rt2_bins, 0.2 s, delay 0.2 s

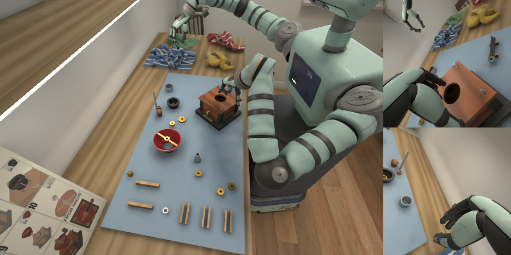R 570 -321 202, 0 0 -100, 97 26 0, 17, tips 12 24 105, 18 54 105, 3 54 105. L 403 10 128, 0 -4 -100, -57 82 -3, 59, tips 13 10 104, 13 -88 104, 5 -36 67. Camera 598 555 594, -6 -65 -76, -100 9 0

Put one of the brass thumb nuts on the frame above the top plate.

0 128 128 128 128 128 128 200 128 128 128 128 128 128 128 128 128 129 130 139 128 128 130 108 128 119 129 128 138 129 128 128 128
